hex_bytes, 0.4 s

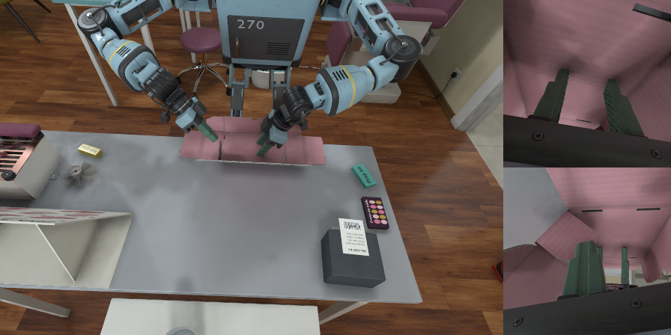R -95 600 562, 63 74 -21, 4 24 97, 0. L 58 656 576, -43 90 0, 0 0 -100, 40. Base. Camera 693, 3 80 60, 100 -4 0

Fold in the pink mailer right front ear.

8C597B5D46367FF98FFFF800800800800800800A3B800800800
